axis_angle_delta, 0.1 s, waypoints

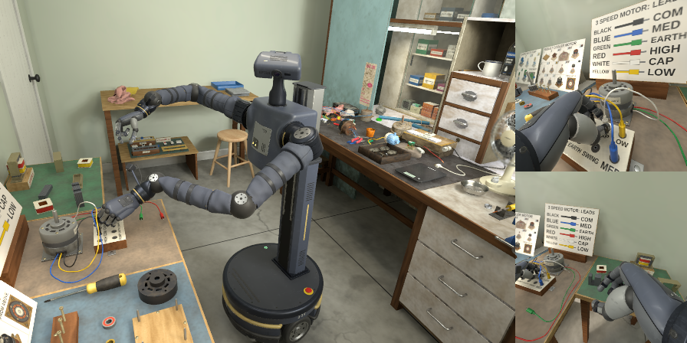R 598 -264 215, 24 52 -82, 97 -16 18, 8, tips 15 30 124, 15 63 125, 6 43 74, -10 40 66, -22 39 59. L 768 42 57, 56 -28 -78, -75 -57 -34, 0, tips 19 -39 124, 17 -59 126, 7 -45 63, -10 -43 56, -22 -42 51. Base. Camera 844 1101 722, -49 -75 -43, -85 53 4

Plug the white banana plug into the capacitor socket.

right position: 0.1 0.0 -0.1; rotation: -0.02 1.00 0.02 0.1; gripper: 0.9; thumb: 0.1 0.0 0.0; index: 0.0 0.0 0.0; middle: 0.1 0.1 0.0; ring: 0.0 0.1 -0.1; little: 0.1 0.0 0.0
left position: 0.1 0.0 -0.2; rotation: 0.78 -0.23 0.58 0.1; gripper: 0.6; thumb: -0.1 0.6 0.0; index: -0.2 -0.4 -0.1; middle: 0.0 0.0 0.1; ring: 0.0 0.0 0.1; little: 0.1 0.1 0.1
base: 0.0 0.0 -0.1
